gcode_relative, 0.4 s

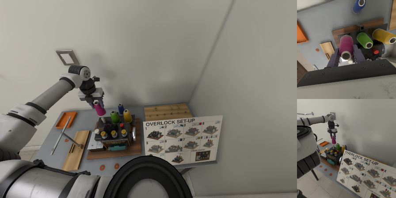R 649 294 243, -1 0 -100, 8 -100 0, 42. Base. Camera 251 -1 716, 69 -1 -72, -1 -100 0

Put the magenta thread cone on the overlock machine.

G91 G1 X-4.5 Y-1.2 Z-1.9 A0.0 B0.0 C0.0 S31.8
